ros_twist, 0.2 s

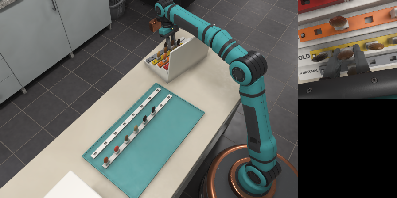R 840 -105 103, -34 2 -94, 5 100 0, 25. Base. Camera 150 753 1096, 42 -41 -81, -70 -72 0

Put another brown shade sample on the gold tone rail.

twist: {linear: {x: 0.003, y: -0.001, z: -0.019}, angular: {x: 0.00, y: 0.00, z: 0.00}}
gripper: {position: 0.017}
cmd_vel: {linear: {x: 0.000, y: 0.000}, angular: {z: 0.00}}
